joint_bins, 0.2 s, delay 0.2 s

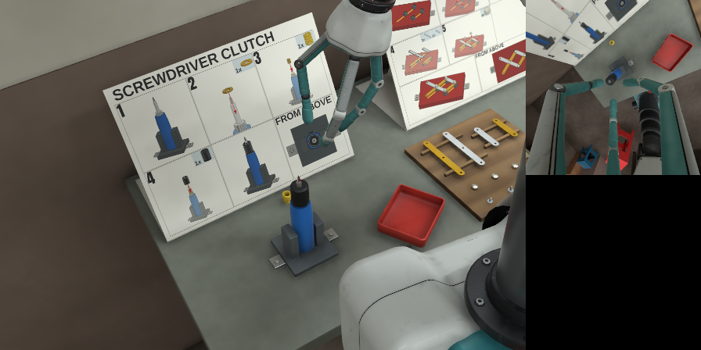R joints 89 40 -58 115 -84 101 41, 436 -39 271, 8 27 -96, -82 -52 -22, 43, tips 0 -28 200, 24 14 199, -24 14 199. Torso joints 279. Camera -134 211 816, 68 -17 -71, -34 -93 -10

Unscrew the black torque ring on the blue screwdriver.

142 116 109 119 132 127 159 63 128 128 128 128 128 128 128 128 128 128
